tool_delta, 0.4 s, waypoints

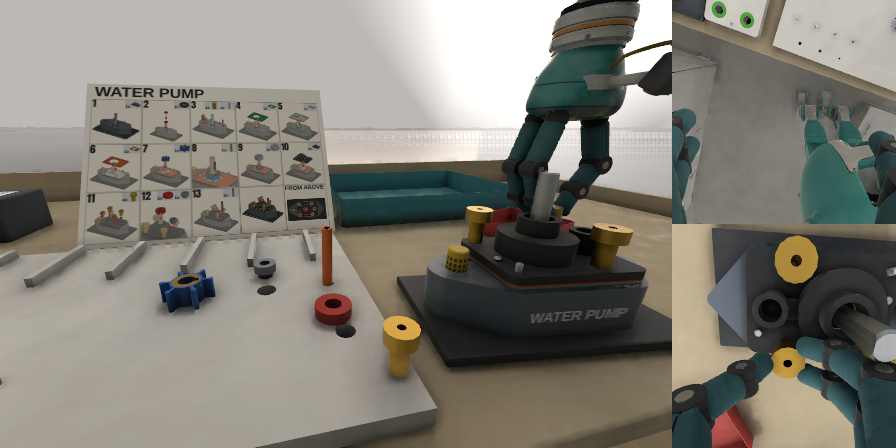R 238 77 306, 1 100 0, -98 1 -21, 16, tips 0 -16 145, 12 17 146, -12 17 146. L -355 -210 -18, 0 100 0, 88 0 48, 126, tips 0 75 145, 12 -74 147, -12 -74 147. Base. Head -29 18. Camera 187, 0 31 95, 100 0 0

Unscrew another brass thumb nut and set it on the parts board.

R503502501499501535504t500498500i500502500m500502500 L500500500 B500500500 E501499
